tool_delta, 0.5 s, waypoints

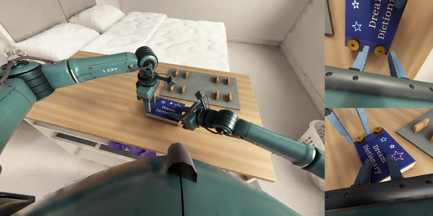R 54 442 350, -67 47 57, 65 0 76, 35. L -51 427 379, 0 100 0, -33 0 -94, 44. Base. Head 6 50. Camera 493, 0 77 64, 100 0 0

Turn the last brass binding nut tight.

R497500501500499501500 L500479495500501388500 B500500500
